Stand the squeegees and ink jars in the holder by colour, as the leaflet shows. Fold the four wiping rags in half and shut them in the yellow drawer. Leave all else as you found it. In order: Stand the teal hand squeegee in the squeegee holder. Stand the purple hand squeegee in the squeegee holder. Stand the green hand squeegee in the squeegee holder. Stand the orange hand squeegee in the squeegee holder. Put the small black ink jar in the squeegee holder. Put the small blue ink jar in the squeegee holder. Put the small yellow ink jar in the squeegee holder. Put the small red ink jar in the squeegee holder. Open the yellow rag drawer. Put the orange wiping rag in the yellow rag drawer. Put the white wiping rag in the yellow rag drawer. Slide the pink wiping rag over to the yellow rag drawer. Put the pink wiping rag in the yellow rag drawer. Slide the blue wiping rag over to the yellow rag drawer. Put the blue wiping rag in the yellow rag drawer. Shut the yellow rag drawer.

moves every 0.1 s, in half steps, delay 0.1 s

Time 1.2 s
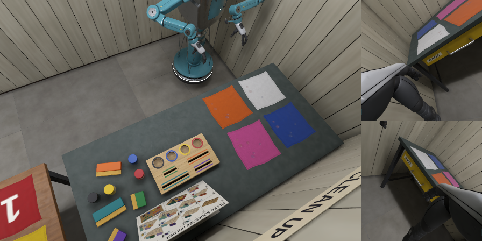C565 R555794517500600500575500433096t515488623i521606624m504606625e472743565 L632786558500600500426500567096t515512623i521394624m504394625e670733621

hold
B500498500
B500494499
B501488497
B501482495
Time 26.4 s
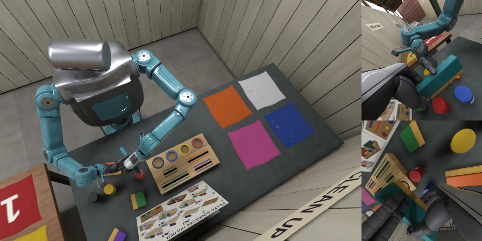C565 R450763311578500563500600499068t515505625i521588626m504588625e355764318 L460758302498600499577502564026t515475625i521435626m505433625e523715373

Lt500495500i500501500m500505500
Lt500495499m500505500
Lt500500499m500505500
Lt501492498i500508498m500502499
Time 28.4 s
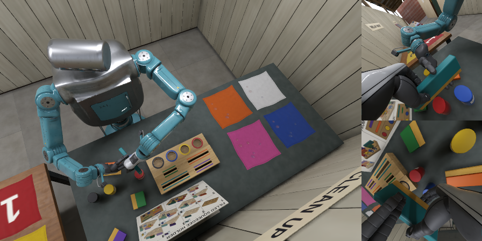C565 R450763311578500563500600499075t515501625i521591626m504592625e355764318 L460758302498600499577502564013t515468624i516440625m504440625e523715373

Ri500508500m500509500 Lt503465484i503526488
Rm500503500
Rt500499500i500502500
Li499523490
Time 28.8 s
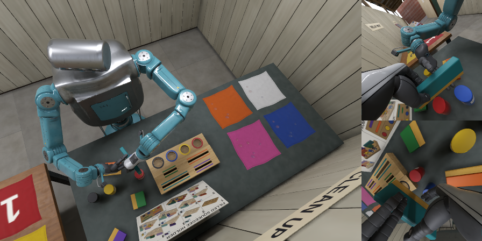C565 R450763311578500563500600499096t515492624i521602626m504603625e355764318 L460758302498600499577502564014t514468624i521440626m505439625e523716373

hold
hold
R495500497 Lt507466484i503525489
R489500492
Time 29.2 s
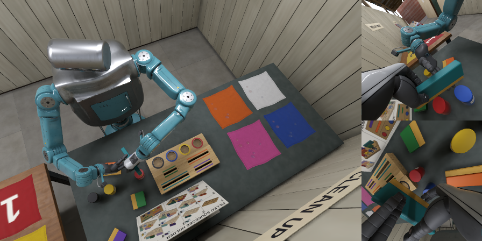C565 R450763311578500563500600499095t515492624i521601626m504603626e355764318 L460758302498600499577502564014t511468624i516440625m504439625e523716373

R477500482
R467500473
R460500466
R458500464498498500500
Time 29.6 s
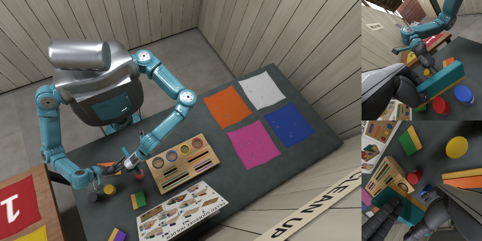C565 R445763308578500563500600499095t515492624i521601626m504603626e352763317 L460758302498600499577502564014t512468624i519440626m505439625e523716373

R460500464494496499500
R468498465488492500500
R479496469482488501500 L504500499500496500500
R490496473476486502500 L510500500500494502500t508466484
